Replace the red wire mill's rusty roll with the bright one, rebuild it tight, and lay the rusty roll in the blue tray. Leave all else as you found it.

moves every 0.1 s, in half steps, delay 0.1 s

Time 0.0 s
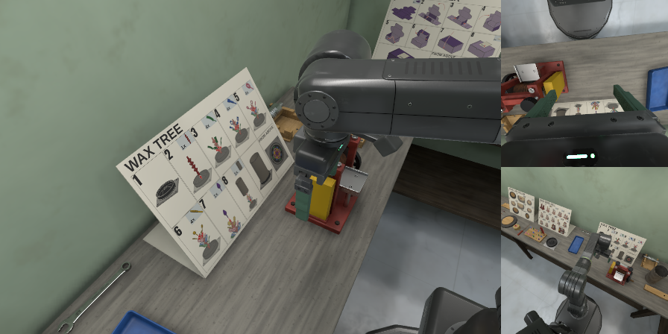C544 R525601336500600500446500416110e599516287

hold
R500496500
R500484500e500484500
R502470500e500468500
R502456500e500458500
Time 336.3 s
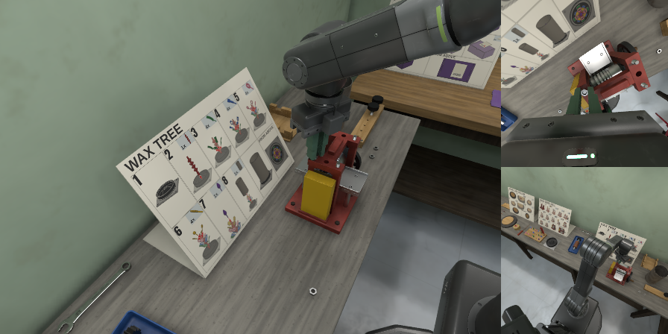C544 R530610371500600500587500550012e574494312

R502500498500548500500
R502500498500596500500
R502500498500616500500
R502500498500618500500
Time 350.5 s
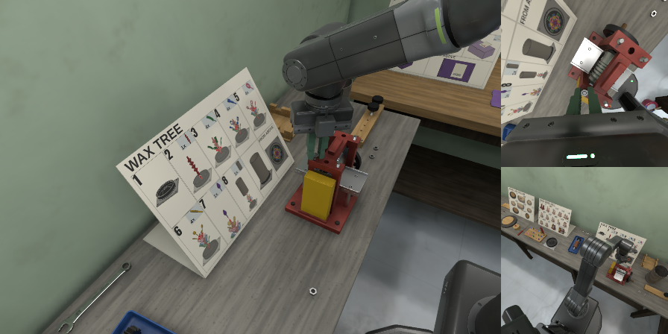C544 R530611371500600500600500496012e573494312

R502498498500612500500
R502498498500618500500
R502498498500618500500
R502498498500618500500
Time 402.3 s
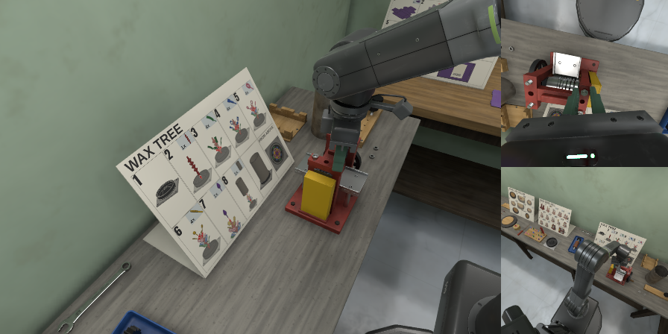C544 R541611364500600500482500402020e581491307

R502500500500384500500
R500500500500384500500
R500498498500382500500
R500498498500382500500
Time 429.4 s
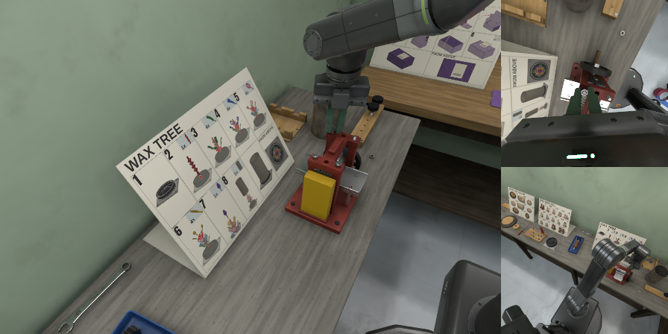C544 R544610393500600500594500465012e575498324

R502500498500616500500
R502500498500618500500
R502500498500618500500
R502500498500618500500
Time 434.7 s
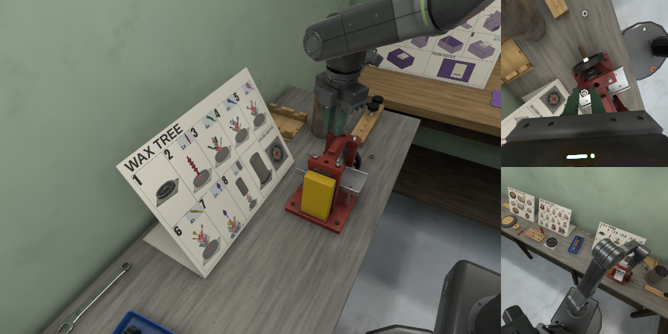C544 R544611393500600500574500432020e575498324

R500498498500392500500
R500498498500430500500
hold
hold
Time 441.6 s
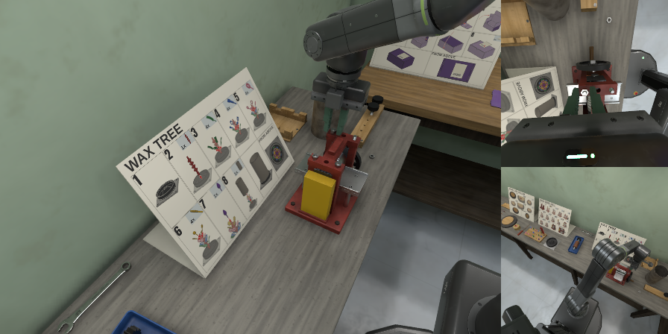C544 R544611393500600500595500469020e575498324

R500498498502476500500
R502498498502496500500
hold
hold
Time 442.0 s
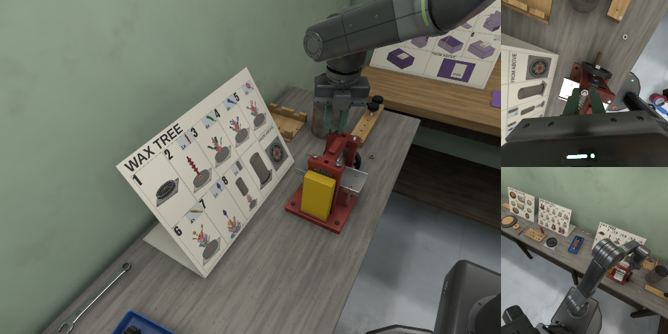C544 R544611393500600501599500489020e575498324

R500500498500500500480
hold
hold
hold
R502498498500508500500
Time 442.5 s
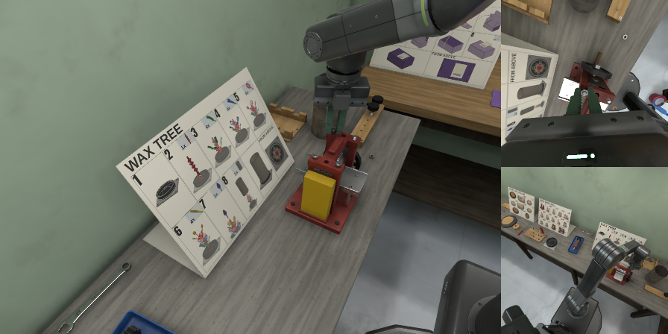C544 R544611393500600500599500489012e575498324

R502498498500546500500
R502498498500588500500
R502498498500608500500
R502498498500610500500
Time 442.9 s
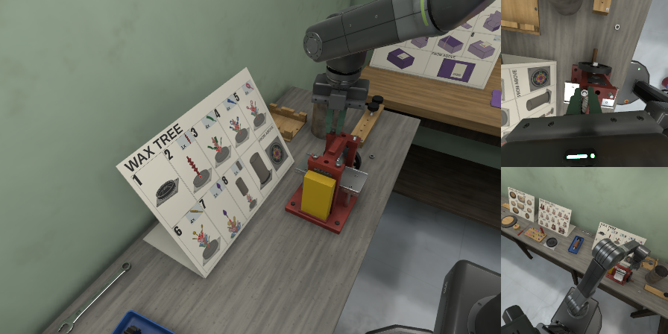C544 R544611393500600500586500448012e575498324

R502498498500610500500
R502498498500610500500
R502498498500610500500
R502498498500612500500
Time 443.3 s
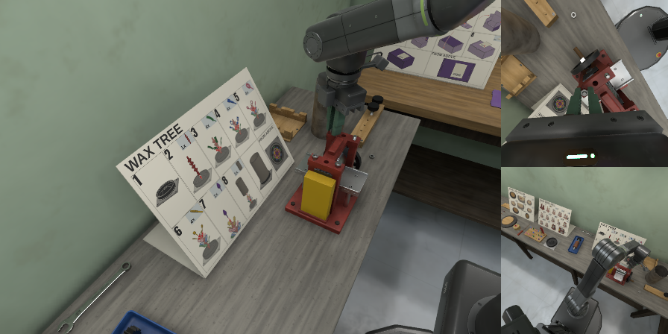C544 R544611393500600500521500402012e575498324

R502498498500612500500
R502498498500610500500
R502498496500610500500
R502498496500610500500
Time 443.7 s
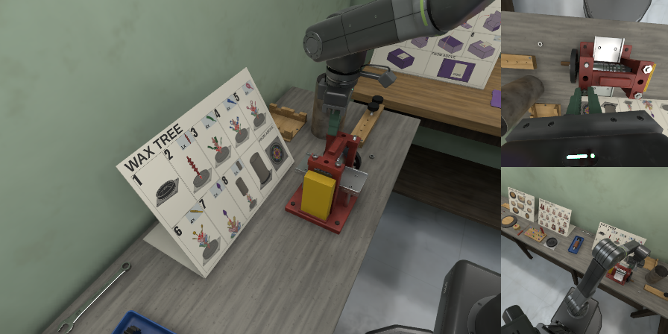C544 R544611393500600500443500418012e575498324

R502498496500612500500
R502498498500612500500
R502498498500610500500
R502498498500610500500
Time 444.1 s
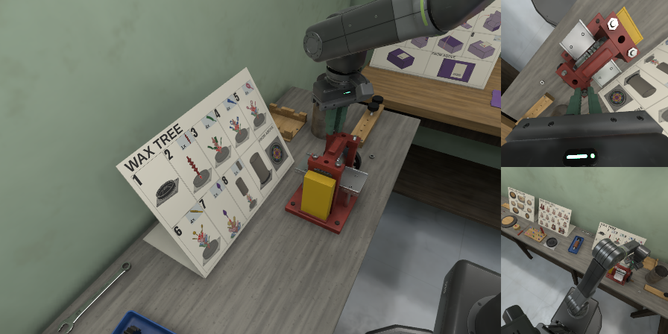C544 R544611393500600500401500487012e575498324

R502498498500610500500
R502498496500610500500
R502498496500612500500
R502498498500612500500
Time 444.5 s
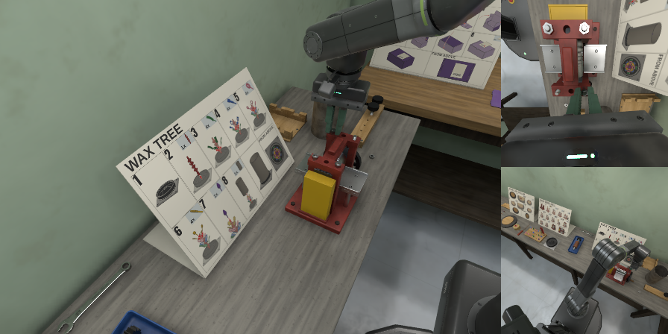C544 R544611393500600500423500563012e575498324

R502498498500610500500
R502498498500610500500
R500498498500612500500
R500498498500604500500
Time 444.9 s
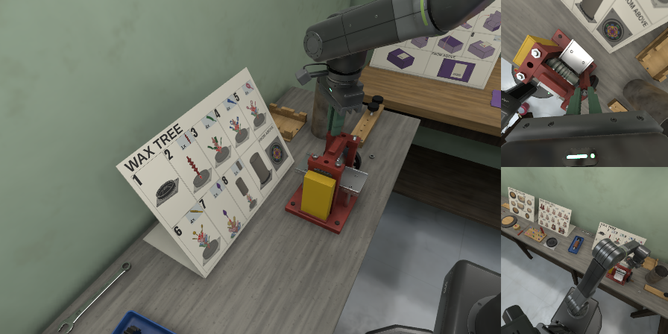C544 R544611393500600500494500600012e575498324

R502498498500564500500
R502498498500524500500
hold
hold
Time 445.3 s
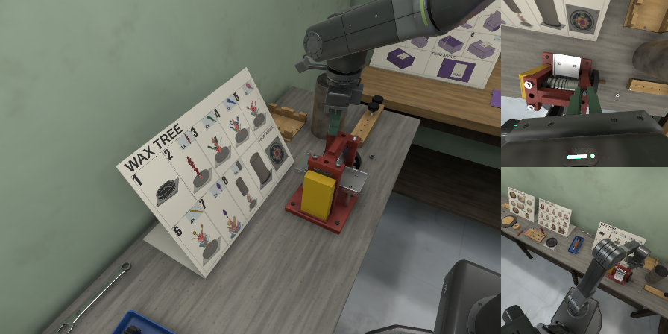C544 R544611393500600500532500595012e575498324

R502498498500500500510
R500498496500500500508
hold
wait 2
R502498498
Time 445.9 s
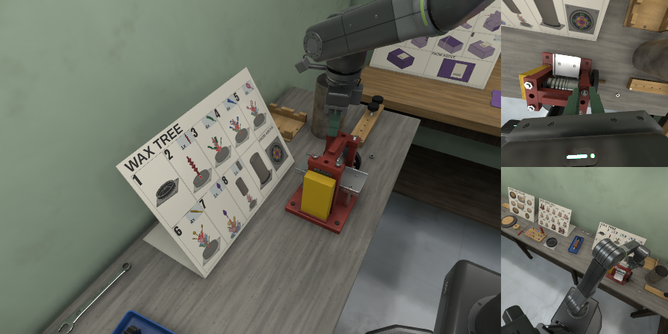C544 R544611393500600500532500595022e575498324

hold
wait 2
R502484498500498500500
R504470500500492500500
R518472509500462500500
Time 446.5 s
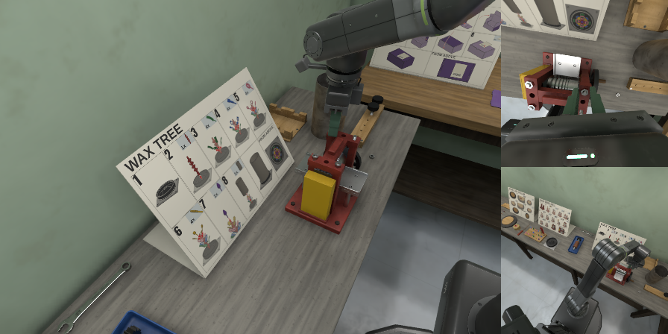C544 R544609393500600500531500595020e576497323

R533484516500430500500
R543498524500408500500
R547508524500396500500
R549518525500392500500
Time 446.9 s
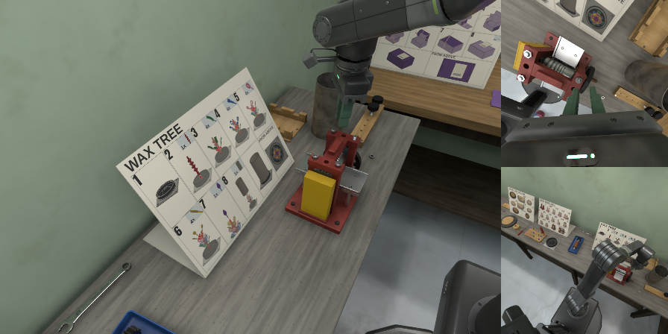C544 R552607397500600500478500598020e579497325

R549524525500392500500
R549528525500392500500
R549532525500390500500
R549536525500390500500
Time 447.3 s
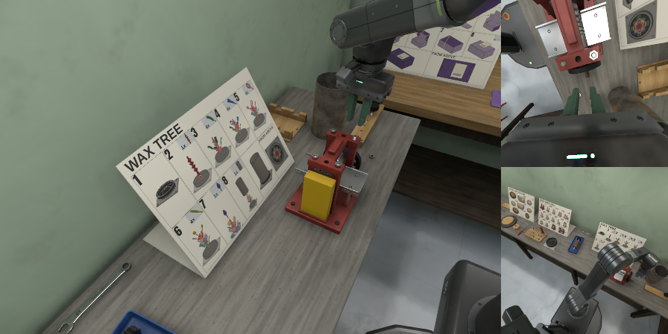C544 R562612403500600499415500552020e581500332

R549542525500392500500
R549548525502392500500
R547558526502392500500
R547570524500394500500
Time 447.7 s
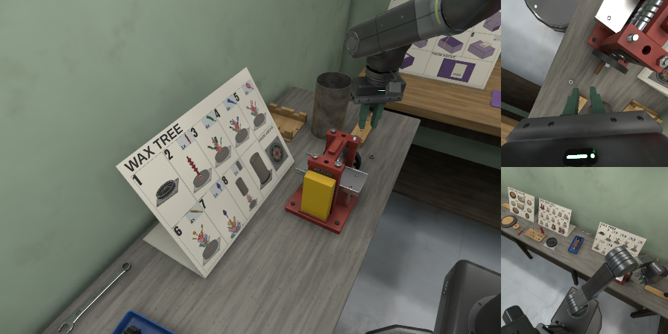C544 R573622409500600500403500474020e583504341

R543582524500400500500
R535588518502420500500
R525584511502446500500
R512564503502470500500
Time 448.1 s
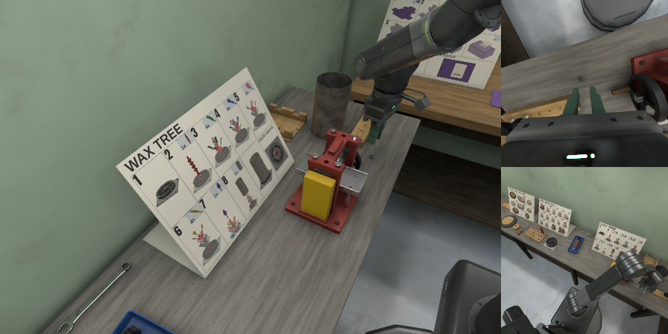C544 R580638414500600499435499424020e583511351

R504540500502488500500
R502518498
R502504498500500500500
hold
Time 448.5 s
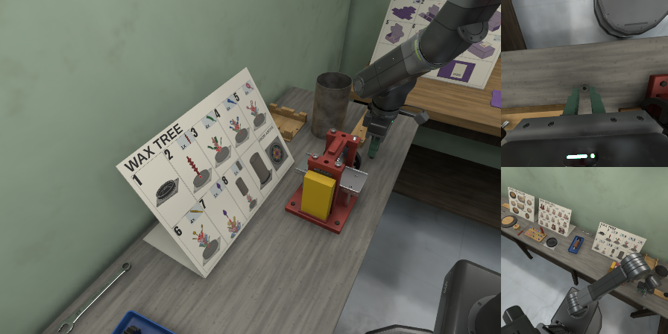C544 R582648414500600500446500416020e583517357

hold
R500506496
R500516496
R502520496
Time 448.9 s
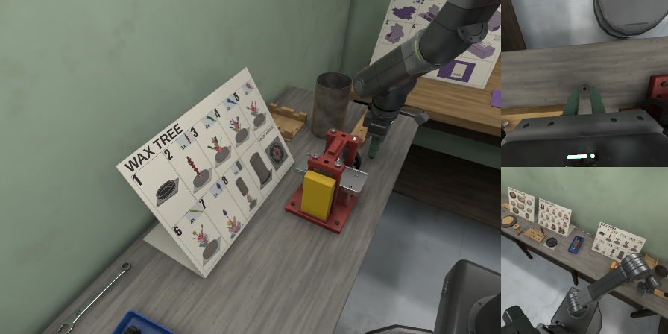C544 R582649414500600500446500416020e582517357

R502516496
hold
R500500498
R500498498500500500486
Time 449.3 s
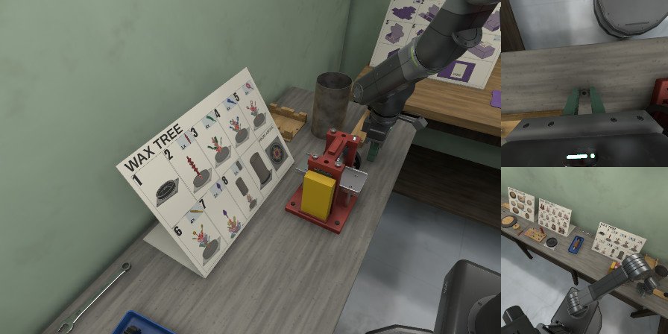C544 R582653414500600500446500416020e582519359

hold
hold
hold
hold
hold
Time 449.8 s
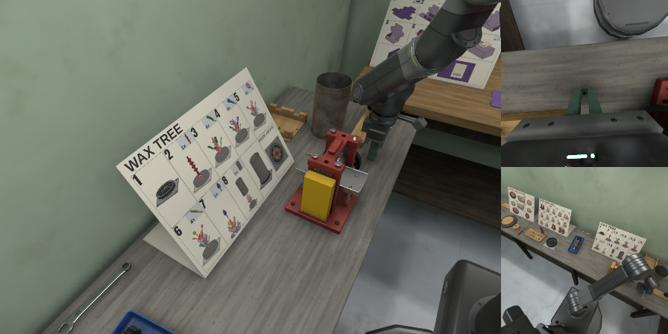C544 R582653414500600500446500416012e582519359

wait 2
R500480498
R500460498502498500500
R498442496502496500500
R496432492500490500500
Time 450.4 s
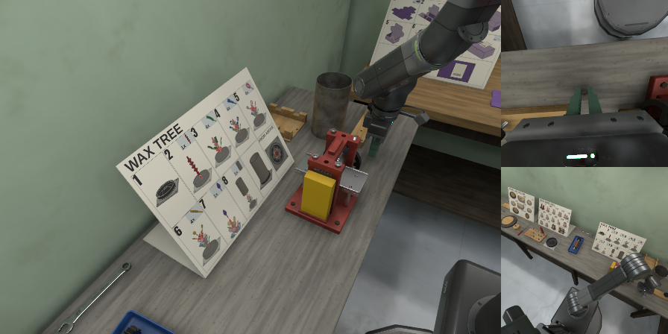C544 R582646414500600500448500415012e583515355

R489422485500476500500
R481418477500460500500
R468414464500438500500
R460412454500418500500
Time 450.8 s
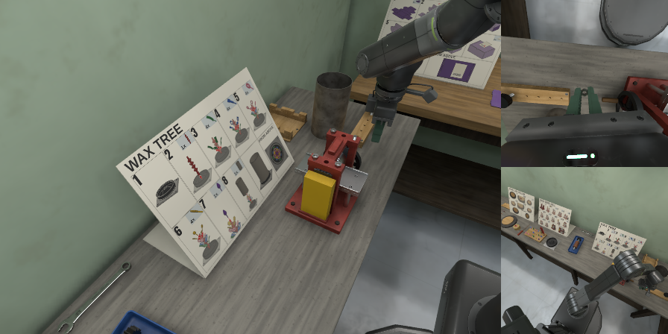C544 R578628409500600501475501403012e584505343

R451418446500404500500
R449426443498396500500
R447436443498392500500
R445446443500392500500
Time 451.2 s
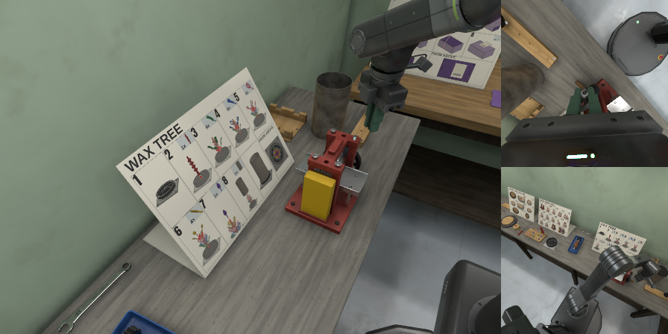C544 R567612398500600500548500412012e584497327

R447458443500396500500
R451468446500402500500
R464486458500426500500
R477500473498454500500
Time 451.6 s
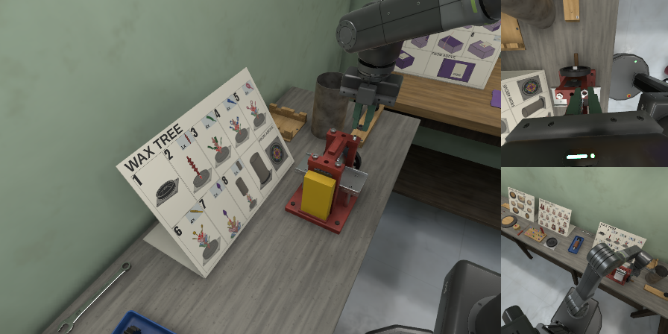C544 R557606387500600501593500463012e584493317

R489504489498478500500
R498502496
hold
hold
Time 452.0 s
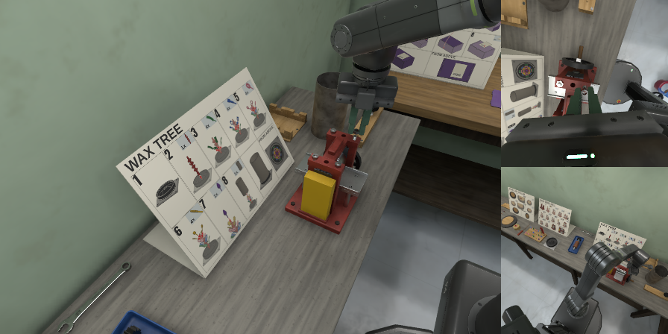C544 R555607386500600500596500472012e583493317

hold
R500502498
R500506500
R500510500
R500510498
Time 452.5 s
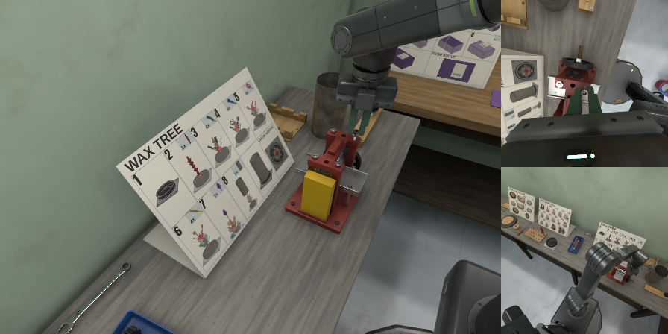C544 R555608386500600500596500472012e582494317

R500510498
R500510498
R502506498502500502500
R500502498
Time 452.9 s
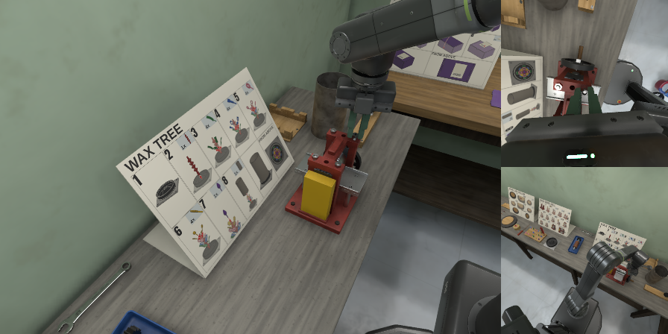C544 R555610386500600500596500472012e582494318

R500498498500500500500
hold
hold
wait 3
R500498498500546500500
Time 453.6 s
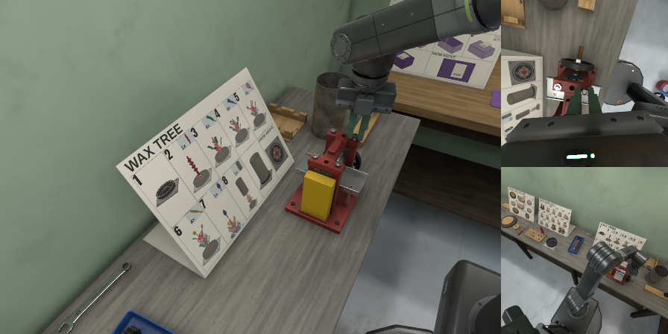C544 R555610386500600500596500472012e582494318

R500498498500594500500
R500498498500614500500
R500498498500614500500
R500500498500614500500
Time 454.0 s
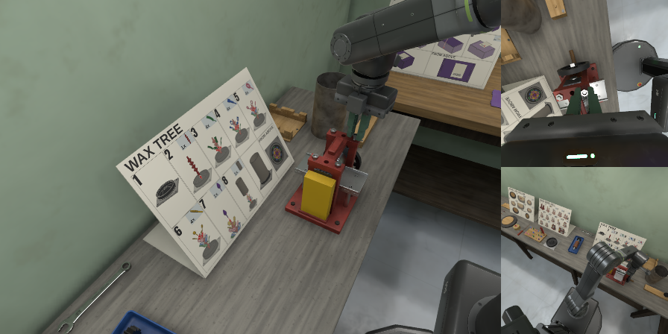C544 R555610386500600500559500419012e582494318

R500500500500614500500
R500498500500614500500
R500498500502614500500
R500498500502616500500
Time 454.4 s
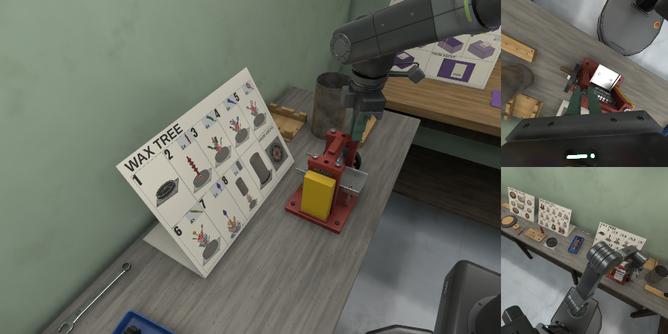C544 R555610386500600500479500402012e582494318

R500498500500616500500
R500498500500614500500
R500498500500614500500
R500498500502614500500
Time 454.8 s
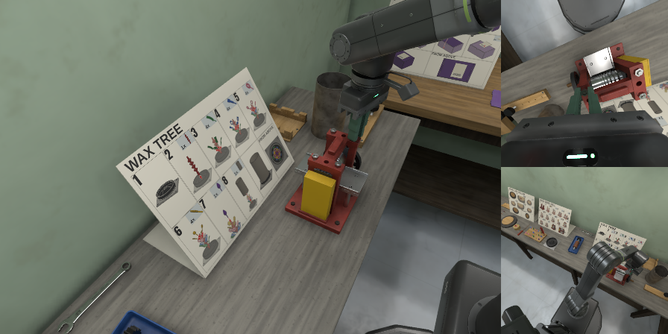C544 R555610386501600500412500452012e582494318

R500498500502614500500
R500498500500614500500
R500500500500616500500
R500500500502616500500
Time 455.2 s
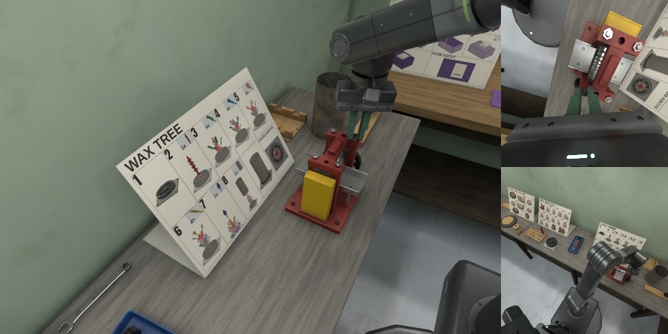C544 R555610386500600499406501534012e582494319

R500500500502614500500
R500498500502614500500
R500498500500614500500
R500498500500614500500
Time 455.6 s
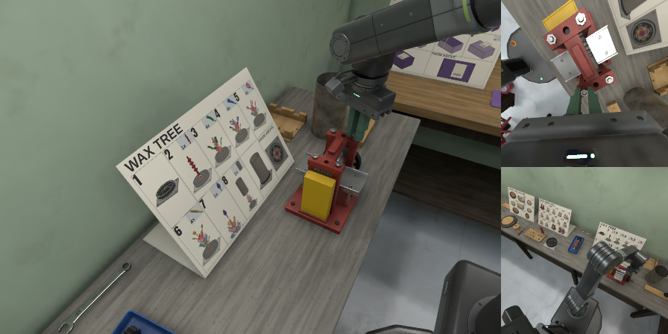C544 R555610386500600499464501593012e582494319

R500498500502616500500
R500498500502616500500
R500498498502606500500
R500498498500566500500
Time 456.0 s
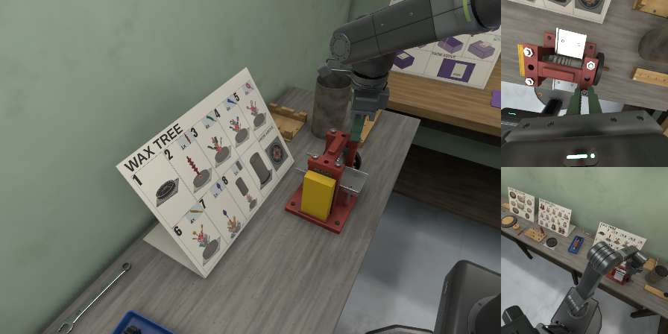C544 R555610386500600499546501589012e582494318

R500498498500524500500
hold
hold
R500498498500500500510
R500498498500500500508
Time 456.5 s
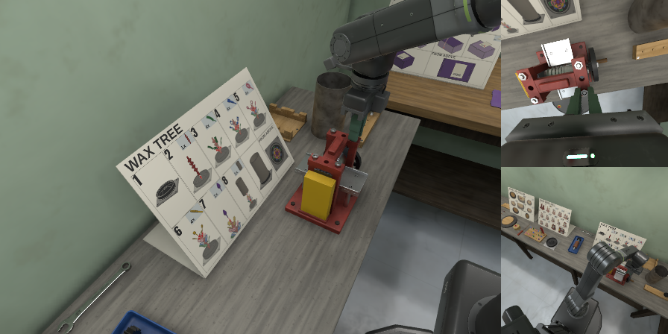C544 R555610386500600499562501578012e582494318

hold
hold
R502500498500492500500
R502500498500452500500
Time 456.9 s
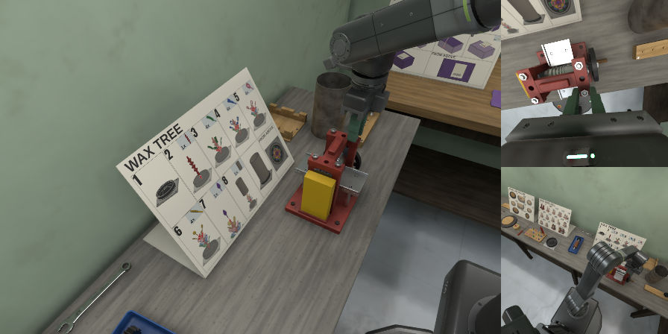C544 R555610386500600499561501580020e582494318

R502500498500408500500
R500498498500388500500
R500498498500384500500
R500498498500382500500
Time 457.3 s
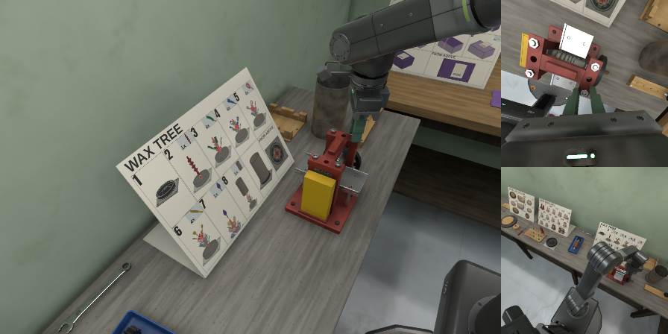C544 R555610386500600499490501599020e582494319

R502500498500382502500
R502500498500382502500
R502498498500382500500
R500498498500382500500
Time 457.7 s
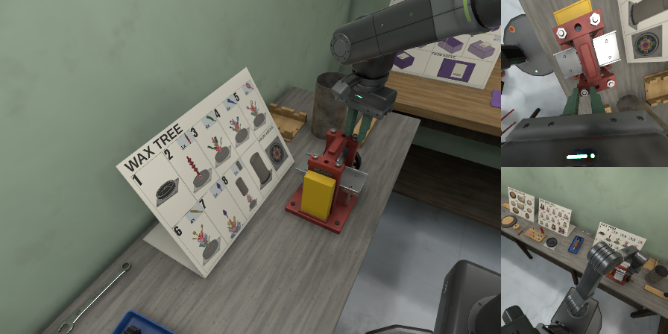C544 R555610386500600500417500556020e582494318

R500498498500382500500
R500500500500382500500
R500498498500382500500
R500498498500384500500
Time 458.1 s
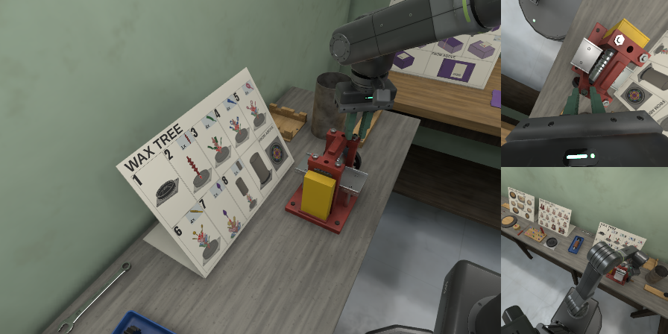C544 R555610386500600500402500483020e582494319

R502498498500384500500
R502500498500382500500
R502500498500382500500
R500498498502382500500
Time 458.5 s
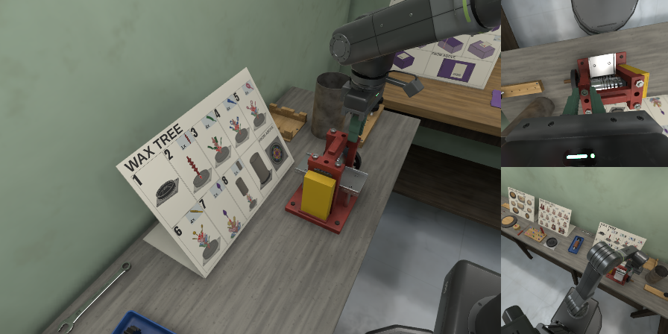C544 R555610386500600500450500413020e582494318

R500498498502382500500
R500498498500382500500
R500500500500382500500
R500500500500382500500
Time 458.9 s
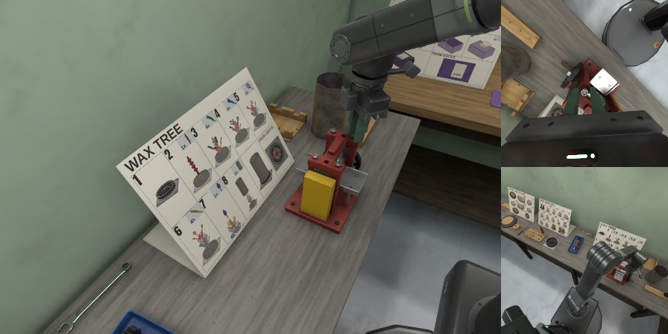C544 R555610386500600500544500410020e582494318

R502498498500384500500
R502498498500384500500
R500498498500390500500
R500498498500430500500
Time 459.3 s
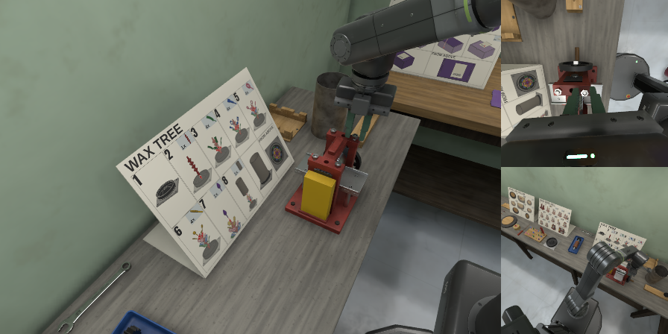C544 R555610386500600500597500474020e582494318

R500498498500474500500
hold
hold
R502500498500502500486
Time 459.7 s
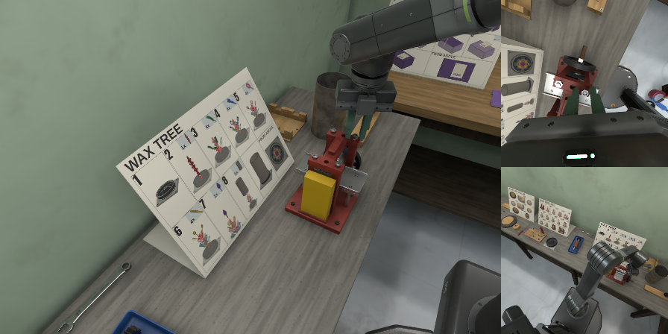C544 R555610386500600500599500485020e582494318

hold
hold
hold
R500498498500508502500
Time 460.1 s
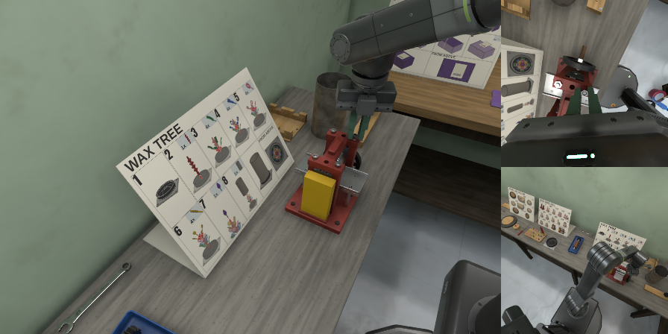C544 R555610386500600500599500485012e582494318

R500498498500548502500
R500498498500592500500
R500498498500612500500
R500498498502616500500
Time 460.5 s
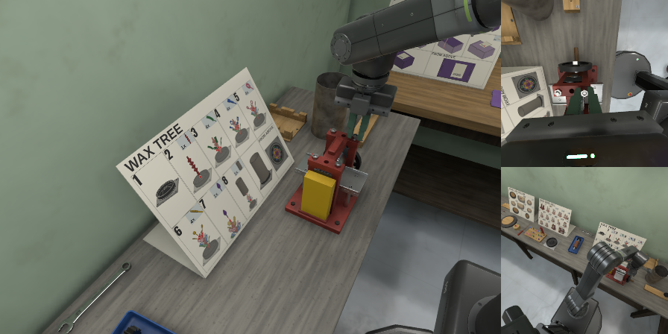C544 R555610386500600500575500434012e582494318

R500498498500618500500
R498498498500618500500
R498498498500618500500
R498498498500618500500
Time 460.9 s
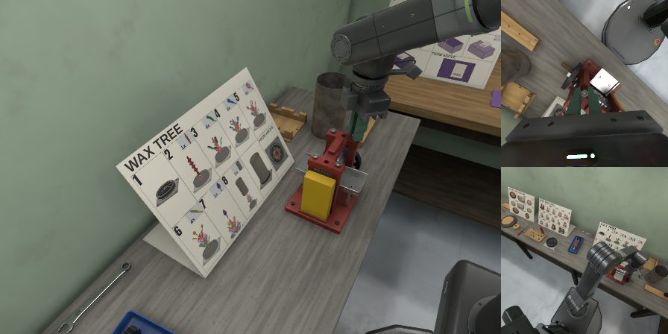C544 R556610386500600500498500400012e582494318

R498498500500618500500
R498498500500618500500
R498498500500616500500
R498498500500616500500
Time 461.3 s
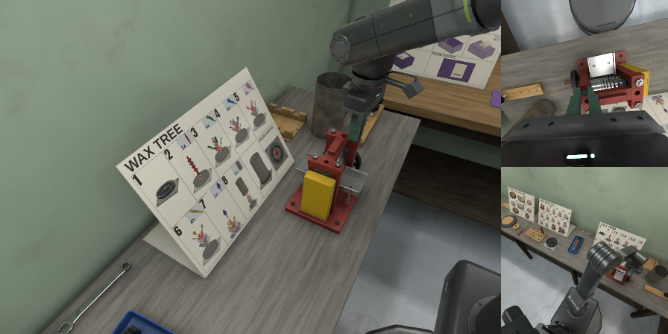C544 R555610386501600500429500429012e582494318

R500498500502618500500
R500498500502618500500
R500498500502618500500
R500498500500618500500
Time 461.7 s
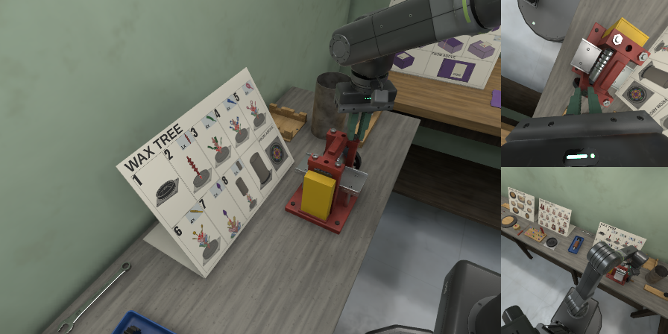C544 R555610386501600500402501519012e582494319

R500498500500618500500
R500498500502618500500
R500498500502618500500
R500498500502618500500
